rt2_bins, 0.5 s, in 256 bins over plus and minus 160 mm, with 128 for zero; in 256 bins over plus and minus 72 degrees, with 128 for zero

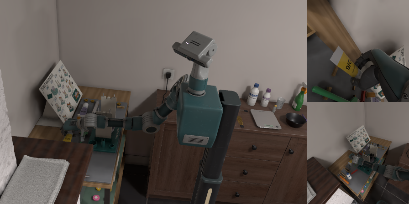R 677 -266 69, 19 -42 -89, 98 0 21, 29, tips 15 22 124, 23 67 125, 7 65 125, -10 40 59, -21 39 54. Base. Camera 241 1112 1194, -1 -85 -52, -99 -5 10

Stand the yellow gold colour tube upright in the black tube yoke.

0 127 126 138 131 126 124 217 128 128 128 128 128 128 128 128 128 127 129 126 128 129 127 128 128 128
